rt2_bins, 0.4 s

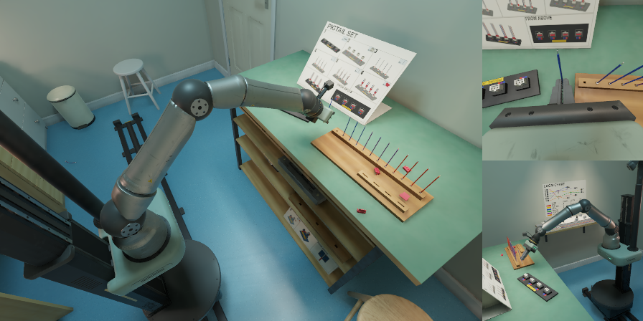R 827 41 90, 71 13 -69, 17 -98 -1, 2. Base. Camera 224 -435 697, 26 58 -77, 87 -49 -8

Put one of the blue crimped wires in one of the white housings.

0 111 198 128 125 153 127 254 128 128 128
